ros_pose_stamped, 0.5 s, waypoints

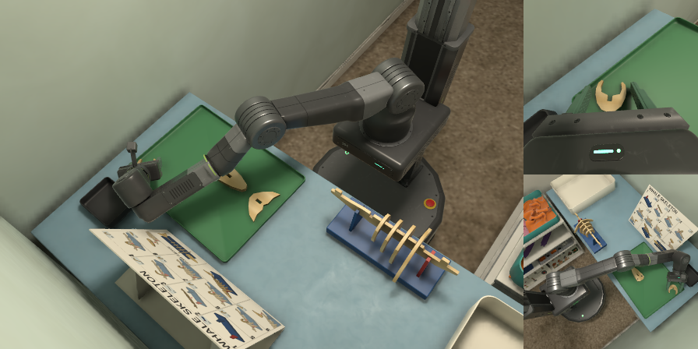R 651 -461 27, -48 -58 -65, -78 63 1, 72. Base. Camera 951 363 1185, -36 -39 -85, -65 75 -7
pose: {position: {x: 0.6509, y: -0.4611, z: 0.0266}, orientation: {x: 0.392, y: -0.820, z: 0.176, w: 0.378}}
gripper: {position: 0.0723}
base: {forward: 0.0000, left: 0.0000, turn_left: 0.000}

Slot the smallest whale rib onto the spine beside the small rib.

pose: {position: {x: 0.6511, y: -0.4615, z: 0.0199}, orientation: {x: 0.392, y: -0.820, z: 0.176, w: 0.377}}
gripper: {position: 0.0473}
base: {forward: -0.0001, left: 0.0000, turn_left: 0.000}
